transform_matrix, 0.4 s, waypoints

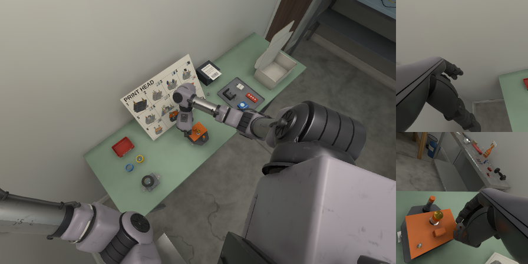R 363 -344 948, -1 2 -100, -31 95 2, 14, tips 15 30 125, 21 59 126, 5 60 125, -12 43 56, -28 40 51. L 606 140 1349, 0 0 -100, -100 0 0, 96, tips 15 12 123, 26 -105 124, 5 -106 125, -16 -106 122, -40 -102 103. Base. Head -66 68. Camera 183 -52 1764, 15 -34 -93, -92 -40 0
right matrix: -0.951 -0.310 -0.010 0.363 -0.310 0.950 0.021 -0.344 0.003 0.023 -1.000 0.948; gripper: 0.014; thumb: 0.015 0.030 0.125; index: 0.021 0.059 0.126; middle: 0.005 0.060 0.125; ring: -0.012 0.043 0.056; little: -0.028 0.040 0.051
left matrix: -0.001 -1.000 0.000 0.606 -1.000 0.001 0.000 0.140 0.000 0.000 -1.000 1.349; gripper: 0.096; thumb: 0.015 0.012 0.123; index: 0.026 -0.105 0.124; middle: 0.005 -0.106 0.125; ring: -0.016 -0.106 0.122; little: -0.040 -0.102 0.103
base: 0.000 0.000 0.000
head: -1.158 1.185

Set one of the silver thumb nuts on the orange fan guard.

right matrix: -0.951 -0.310 -0.010 0.363 -0.310 0.950 0.021 -0.344 0.003 0.023 -1.000 0.936; gripper: 0.002; thumb: 0.015 0.039 0.122; index: 0.022 0.053 0.124; middle: 0.005 0.056 0.123; little: -0.027 0.040 0.051
head: -1.155 1.186
